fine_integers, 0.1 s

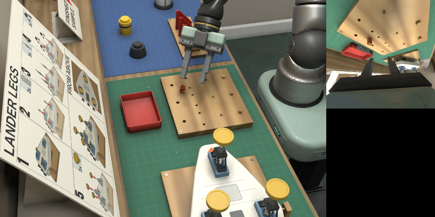R 394 52 99, 37 58 -73, -84 54 0, 40. Camera 641 798 796, -15 -67 -72, -98 21 1
39400,5159,9855,-11785,21400,4621,4009

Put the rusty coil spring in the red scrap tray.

39281,1388,8680,-10718,22040,4131,4009
